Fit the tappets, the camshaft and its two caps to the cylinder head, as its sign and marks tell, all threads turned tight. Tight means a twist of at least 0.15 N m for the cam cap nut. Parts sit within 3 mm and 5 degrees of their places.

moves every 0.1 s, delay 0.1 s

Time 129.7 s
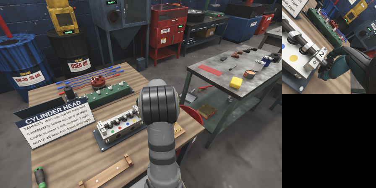C541 R503649391500600500445500583053t513506605i520571605m505572605e513557307

Ri499494500
hold
Rt500506500i500498500m501498500
Rt500504500m501500501
Rt500503500i500501500
Rt500502500m501501500
R499500501499500500500t500501500
R499501502496499498500i499501500m501501500
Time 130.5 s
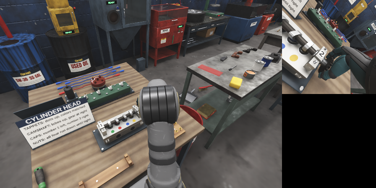C541 R502653389500600500446500584049t513506605i521568605m505568605e511561305

R498500502494500497500t500501500
R498501502493500496500
R499500502494500496500m500502500
Rt500501500
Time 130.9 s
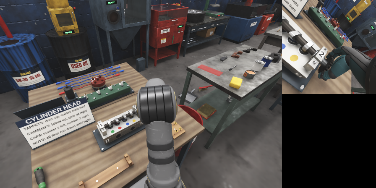C541 R502653389502600495446505584050t513506605i520568605m505568605e509562306

R500500501498500498500
hold
Rm501501500
hold
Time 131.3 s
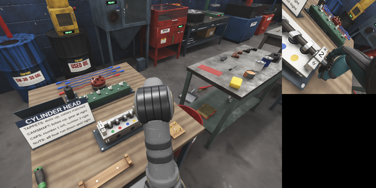C541 R502653389505600492446509583050t513506605i520568605m504569605e508563307

hold
Ri500502500
Rt500498500i500505500m501504501
Rt500495500i500509500m501508501
Rt500494500i499510500m501510501
Ri499509500m501510500
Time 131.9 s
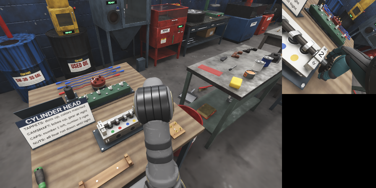C541 R502653389505600492446509584055t513504605i521572606m505571606e508563307

Rm500505499
Ri500501500
hold
hold
R499487502
